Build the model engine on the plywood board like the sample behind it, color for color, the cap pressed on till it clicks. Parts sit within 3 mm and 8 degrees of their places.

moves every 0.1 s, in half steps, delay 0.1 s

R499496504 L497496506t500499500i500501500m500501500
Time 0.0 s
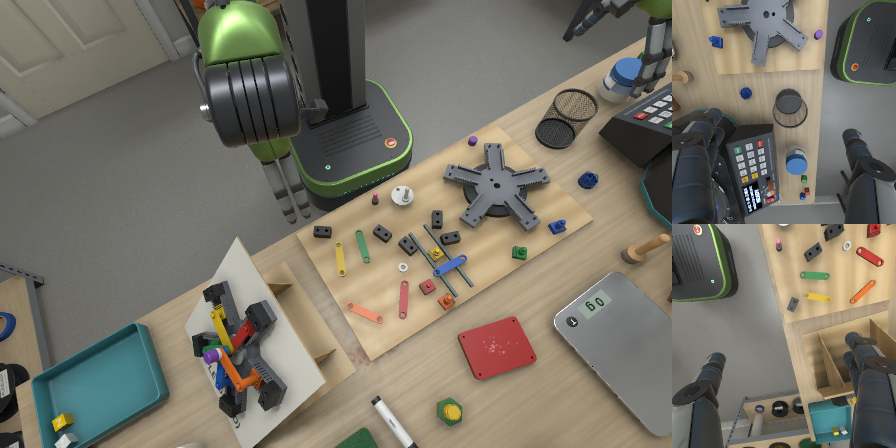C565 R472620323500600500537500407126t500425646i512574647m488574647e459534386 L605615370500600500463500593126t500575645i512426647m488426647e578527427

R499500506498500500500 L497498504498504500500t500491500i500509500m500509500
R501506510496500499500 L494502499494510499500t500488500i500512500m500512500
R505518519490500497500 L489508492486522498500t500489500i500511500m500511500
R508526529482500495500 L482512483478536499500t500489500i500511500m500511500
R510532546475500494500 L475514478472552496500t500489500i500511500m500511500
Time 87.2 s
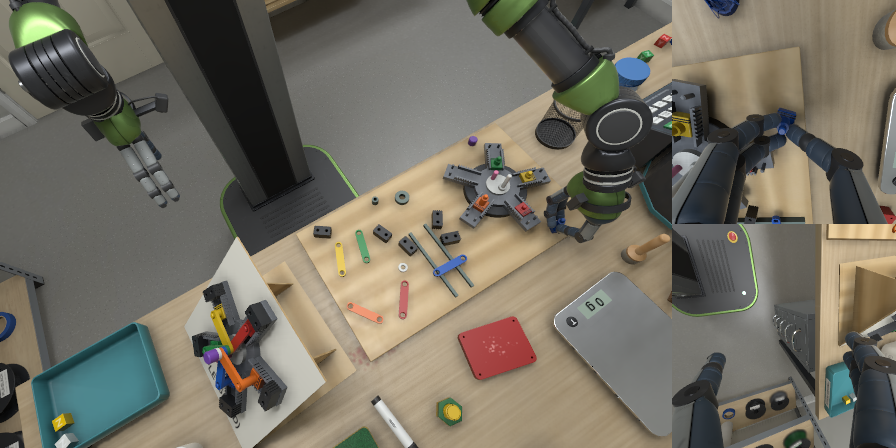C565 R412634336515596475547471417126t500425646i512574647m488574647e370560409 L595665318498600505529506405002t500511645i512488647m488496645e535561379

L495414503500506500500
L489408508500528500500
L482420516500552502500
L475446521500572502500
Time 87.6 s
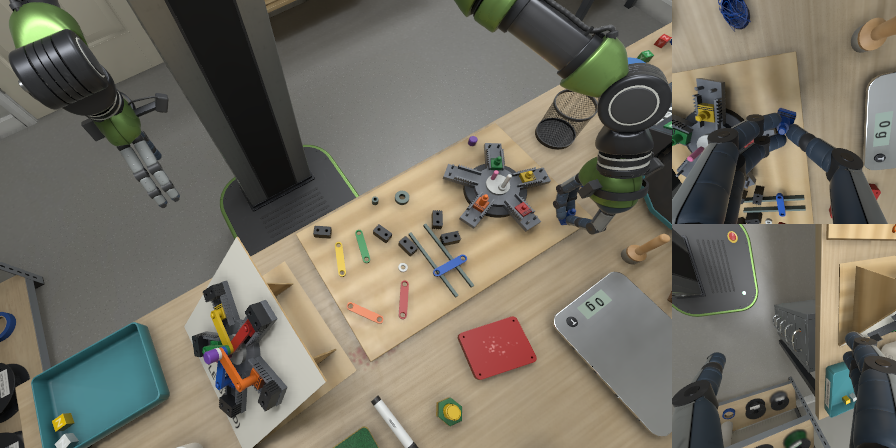C565 R412634336515596475547471417126t500425646i512574647m488574647e370560409 L595653318499600505526505403001t500511645i512488647m488496645e529567385

L473470522500584502500
L470486524498588500500
L471490522496590497500
L468490524497590495500
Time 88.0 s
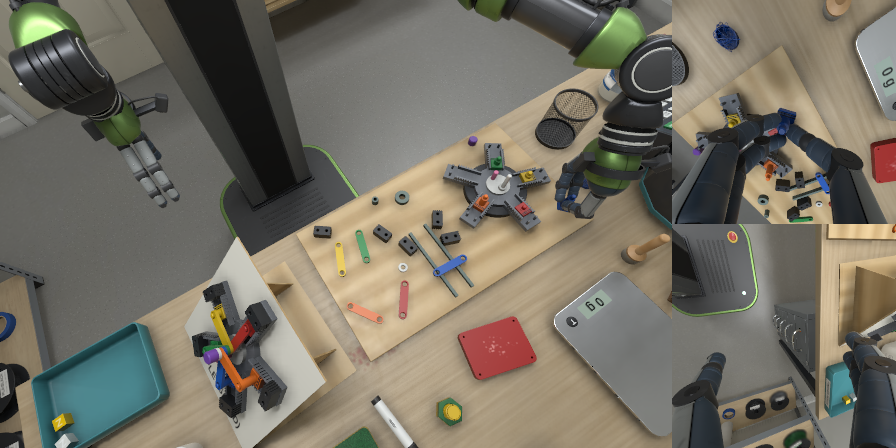C565 R412634336515596475547471417126t500425646i512574647m488574647e370560409 L590646322501600505482506402001t500511645i512488647m488496645e527568388

L468490524497590493500
L468490524499590492500
L468492524499588492500
L469492522501588492500
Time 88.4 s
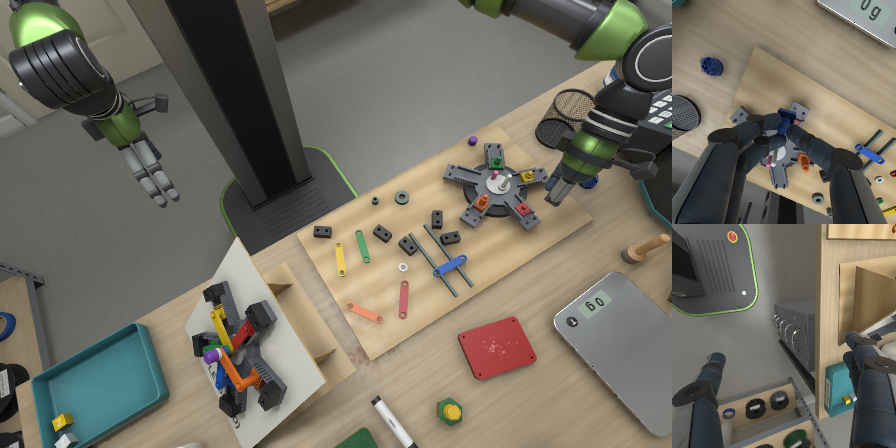C565 R412634336515596475547471417126t500425646i512574647m488574647e370560409 L586645325507600502436506423001t500511645i512488647m488496645e526569389

L468492524503588492500
L470492524505588491500
L470490524506588489500
L468490524504588484500
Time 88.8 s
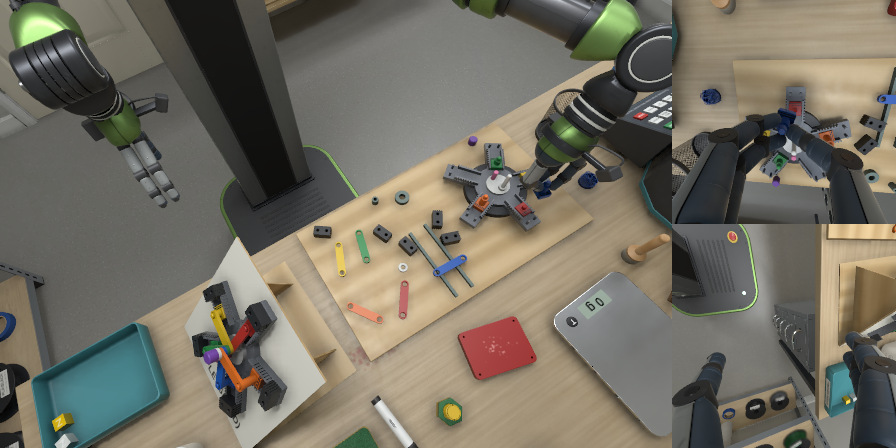C565 R412634336515596475547471417126t500425646i512574647m488574647e370560409 L581644329512599498407511464001t500511645i512488647m488496645e524570390

L468490524505588480500t500496499
L466492525505586477500
L468492526506586475500
L468492524508584473500
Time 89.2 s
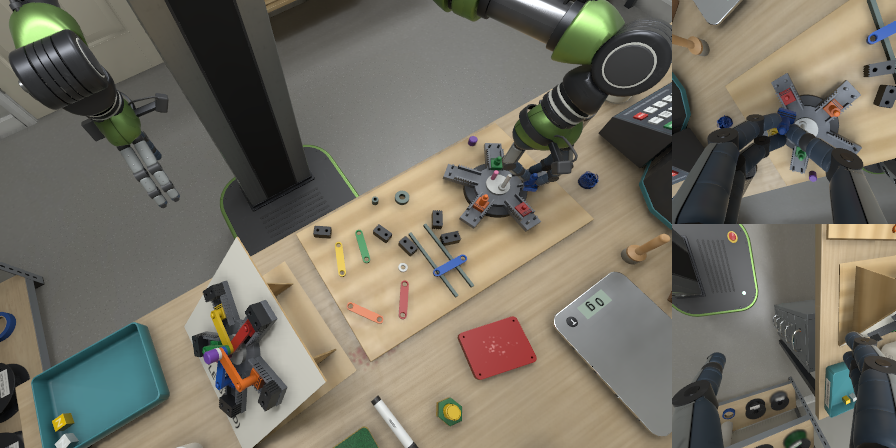C565 R412634336515596475547471417126t500425646i512574647m488574647e370560409 L576643333520598492403521513002t500511645i512488647m488496645e518573392

L468492524510584473500
L468492524516584474500
L468492524520584477500
L470492524523582479500
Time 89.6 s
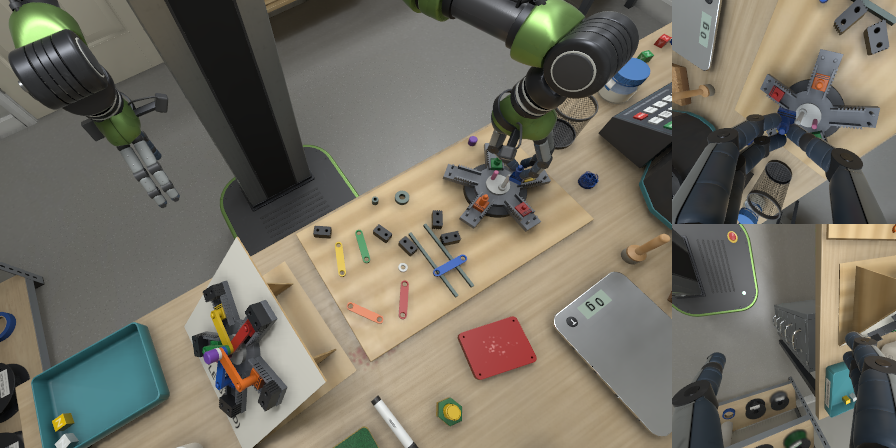C565 R411634336515596475547471417126t500425646i512574647m488574647e370560409 L571641336529594484425533557002t500511645i512488647m488496645e509576398

L470492524527582482500
L470492524530582486500
L471492522536584491500
L471492522539584496500
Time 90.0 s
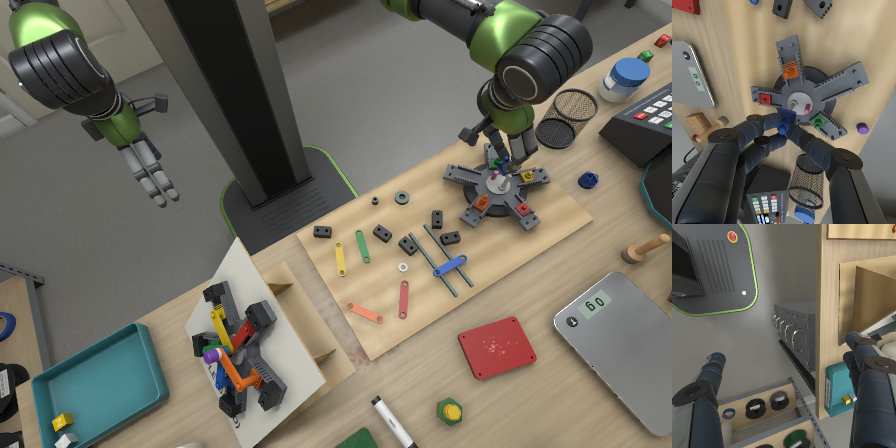C565 R411634336515596475547471417126t500425646i512574647m488574647e370560409 L567640340532593483464528589002t500511645i512488647m488496645e503577402

L473496520542582502500
L477516519541574510500
L482538516540562516500
L489562508535540521500
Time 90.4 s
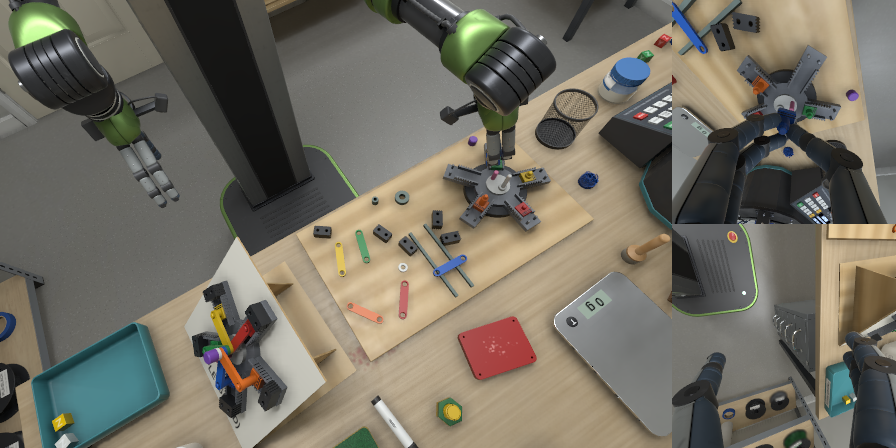C565 R411634336515596475547471417126t500425646i512574647m488574647e370560409 L562640344525596491509507599002t500511645i512488647m488496645e500578404

L493576503531522523500
L500572498529508524500
L502556498525502524500
L502532498518500517500
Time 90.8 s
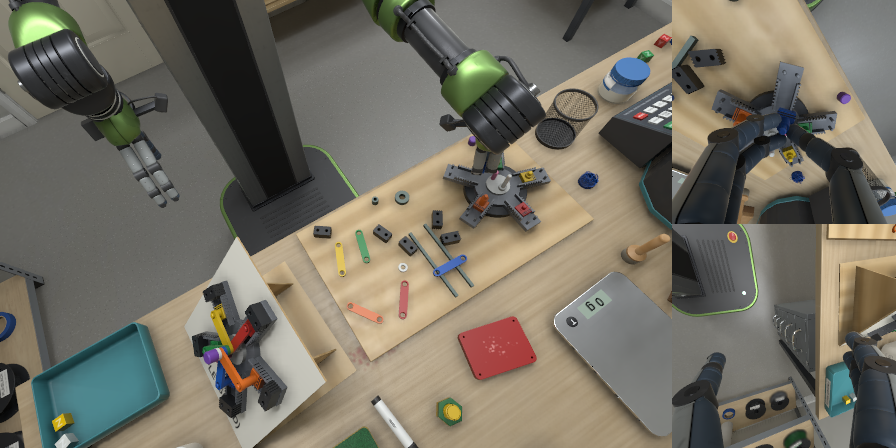C565 R411634336515596475547471417126t500425646i512574647m488574647e370560409 L561651345513599506528490596002t500511645i512488647m488496645e505576396

hold
hold
hold
Li500509496
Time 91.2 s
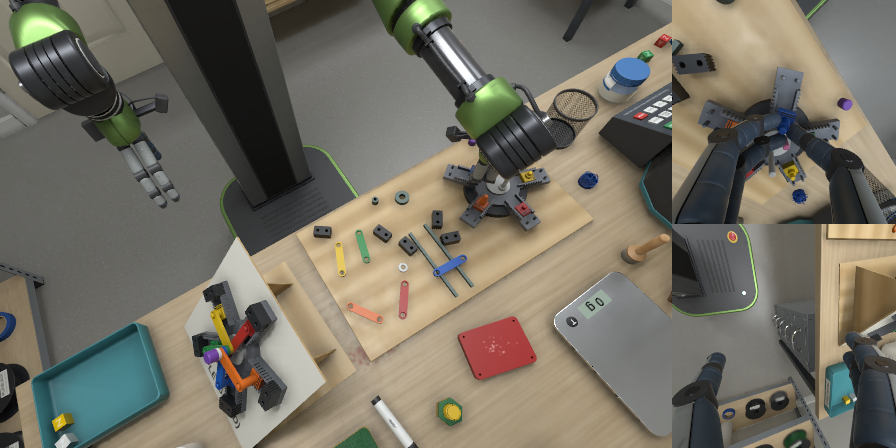C565 R412634335515596475547471417126t500425646i512574647m488574647e370560409 L561656345505599514529485595002t500511645i512488647m488496645e510574389

hold
hold
hold
hold
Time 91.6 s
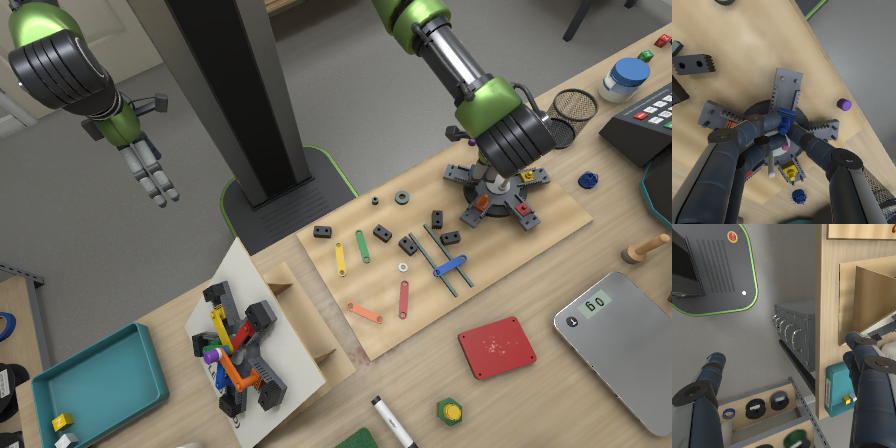C565 R411634336515596475547471417126t500425646i512574647m488574647e370560409 L561655345505599514529485595002t500511645i512489647m488496645e510574389

hold
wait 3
L498500502498496500500
L498502502496494499500
L498504502494492497500
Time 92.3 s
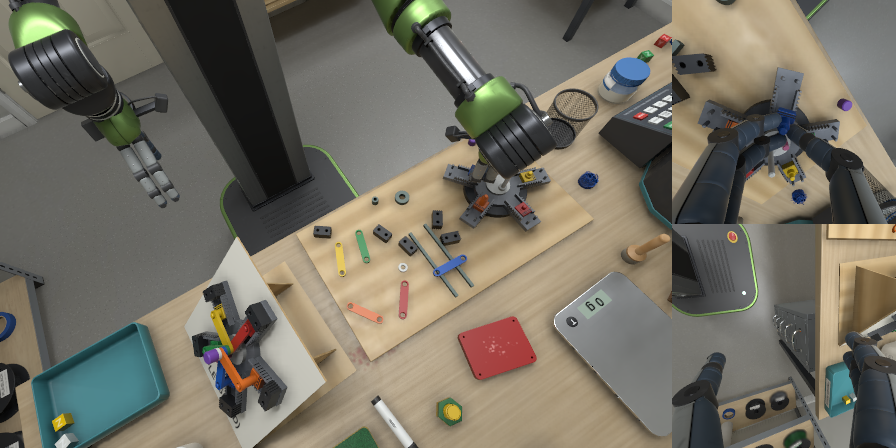C565 R411634336515596475547471417126t500425646i512574647m488574647e370560409 L561656345505599514528485595002t500511645i512489647m488496645e510574389

L498504502494494497500
L498506502
L498506502
L498506500500498500500
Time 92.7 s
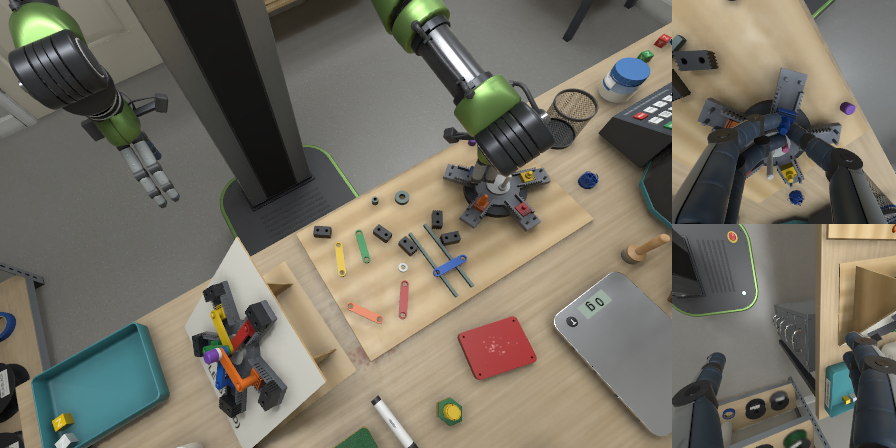C565 R411634336515596475547471417126t500425646i512574647m488574647e370560409 L560657345506599511525487596002t500511645i512489647m488496645e509574390

hold
L498500498
L498500498498500500500
L500500502489500505500
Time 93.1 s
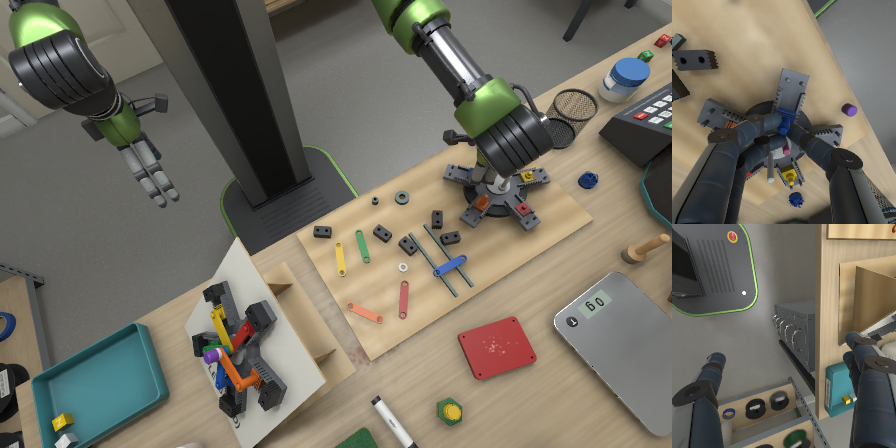C565 R412634336515596475547471417126t500425646i512574647m488574647e370560409 L560657344506599512524487596002t500511645i512489647m488496645e510574389

L503500508478500509500
L504502513470500512500
L504502513468500514500
L503504508476500511500
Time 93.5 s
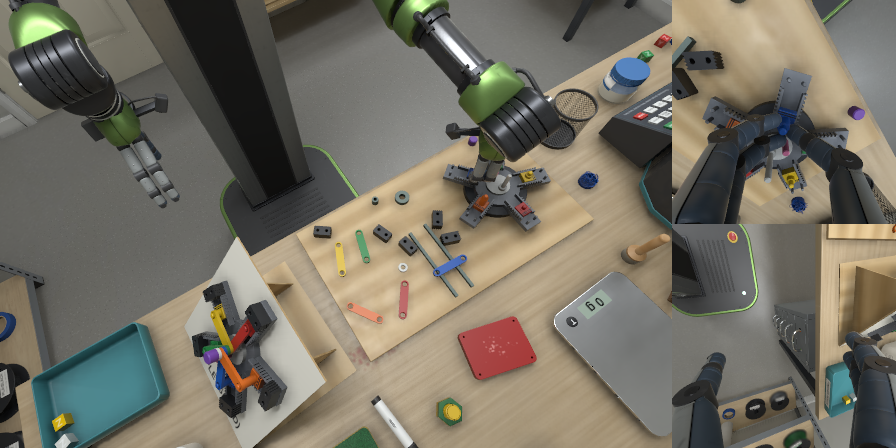C565 R411634336515596475547471417126t500425646i512574647m488574647e370560409 L561658345501600500524500597002t500511645i512489647m488496645e508575394

L501506506
L500508502
L500508502
L500506502
